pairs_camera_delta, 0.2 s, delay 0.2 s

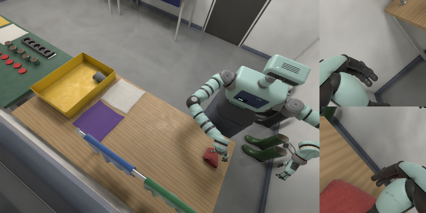R 377 317 959, -24 43 87, 84 54 -3, 77, tips 12 -5 105, 18 84 106, 3 84 106. L 695 376 863, -10 51 85, 46 -74 50, 40, tips 13 -13 104, 18 -66 105, 3 -66 105. Base. Camera 1832, 10 -52 -85

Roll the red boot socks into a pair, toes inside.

R: position x=-11 y=-10 z=-5 rotation rx=-3.8 ry=+5.5 rz=-3.8 grip=+3 thumb thumb_x=+0 thumb_y=-2 thumb_z=+0 index index_x=-1 index_y=+1 index_z=+0 middle middle_x=+0 middle_y=+1 middle_z=+0 | L: position x=+0 y=+0 z=+0 rotation rx=+0.0 ry=+0.1 rz=-0.1 grip=+1 thumb thumb_x=+0 thumb_y=+1 thumb_z=+0 index index_x=+0 index_y=+0 index_z=+0 middle middle_x=+0 middle_y=+0 middle_z=+0 | base forward=+0 left=+0 turn_left=+0.0
